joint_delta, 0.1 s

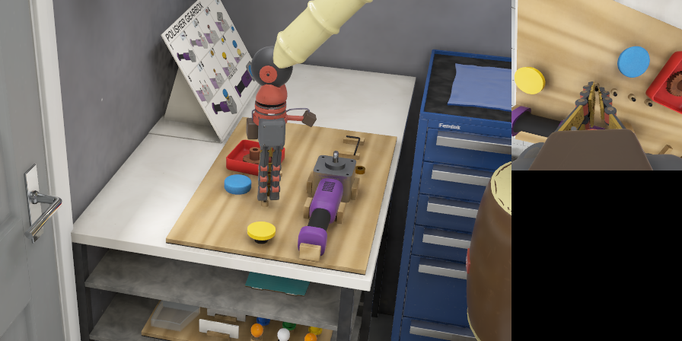R joints 0 24 30 85 0 41 -17, 634 3 49, 0 0 -100, 30 -95 0, 7. Torso joints 258. Base. Camera 385 1549 943, 15 -87 -48, -98 -19 2

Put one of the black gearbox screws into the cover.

R501480494511499516494493
